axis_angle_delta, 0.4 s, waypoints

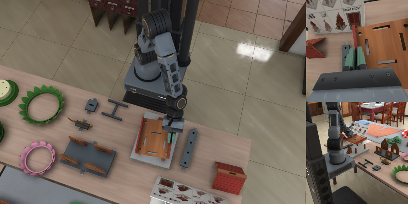R 430 240 891, 69 13 -71, 14 -99 -5, 7. Base. Camera 824 280 2065, -42 -14 -90, -31 95 0

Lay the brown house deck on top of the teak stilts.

position: -0.2 -0.2 -4.0; rotation: -0.44 -0.07 -0.90 6.7; gripper: 0.0
base: 0.0 0.0 0.0
